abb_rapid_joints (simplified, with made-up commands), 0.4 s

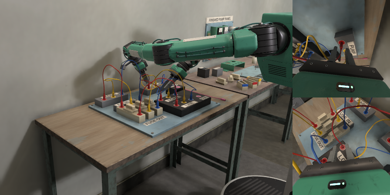R joints 82 -18 -102 73 -117 40 -147, 495 391 116, 21 65 -73, 95 -32 0, 27. L joints 76 42 -81 54 107 -87 -100, 711 360 89, -15 -42 -90, 94 -34 0, 27. Torso joints 610. Base. Camera -567 1284 558, 76 -55 -34, -58 -81 2
T_ROB_R: MoveAbsJ [82.0,-17.7,-101.5,73.3,-116.9,40.0,-147.3], v10, fine, tool0;
T_ROB_R: g_MoveTo 26.9;
T_ROB_L: MoveAbsJ [75.9,41.6,-80.7,54.1,107.3,-87.4,-99.9], v10, fine, tool0;
T_ROB_L: g_MoveTo 26.9;
Set_torso [609.8];
Set_base [0.0,0.0,0.0];

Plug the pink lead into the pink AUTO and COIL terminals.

T_ROB_R: MoveAbsJ [90.0,-15.3,-97.0,79.2,-106.2,50.1,-149.8], v200, fine, tool0;
T_ROB_L: MoveAbsJ [81.8,43.5,-82.5,58.6,105.9,-90.1,-95.4], v150, fine, tool0;
